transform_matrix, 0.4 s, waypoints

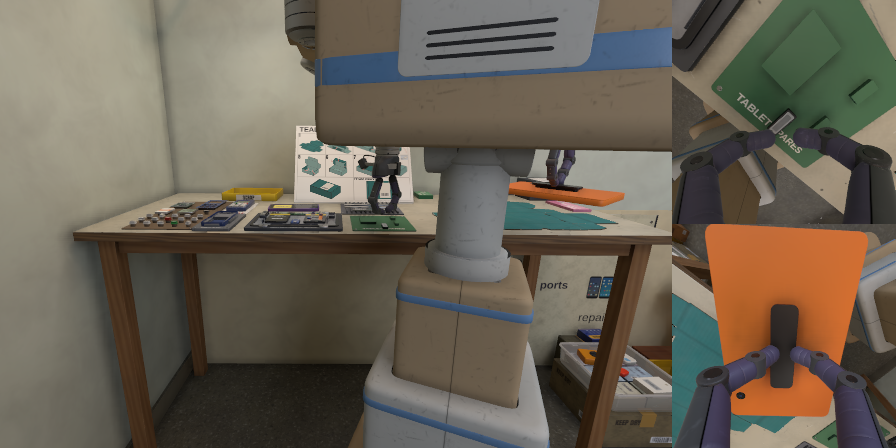R 333 -166 939, 0 0 -100, -87 50 0, 10, tips 0 -13 144, 0 14 145. L 281 207 836, 0 0 -100, 95 -32 0, 15, tips 0 16 130, 0 -15 130. Base. Camera -552 -9 1029, 89 38 -25, 39 -92 1
right matrix: -0.501 -0.866 0.003 0.333 -0.866 0.501 0.001 -0.166 -0.002 -0.002 -1.000 0.939; gripper: 0.010; thumb: 0.000 -0.013 0.144; index: 0.000 0.014 0.145
left matrix: 0.316 0.949 -0.004 0.281 0.949 -0.316 0.000 0.207 -0.001 -0.004 -1.000 0.836; gripper: 0.015; thumb: 0.000 0.016 0.130; index: 0.000 -0.015 0.130
base: 0.000 0.000 0.000

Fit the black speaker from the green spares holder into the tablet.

right matrix: -0.501 -0.866 0.003 0.333 -0.866 0.501 0.001 -0.166 -0.002 -0.003 -1.000 0.939; gripper: 0.000; thumb: 0.000 0.023 0.119; index: 0.000 -0.035 0.103
left matrix: 0.695 0.719 0.000 0.284 0.719 -0.695 -0.003 0.209 -0.002 0.001 -1.000 0.836; thumb: 0.000 0.017 0.129; index: 0.000 -0.016 0.131
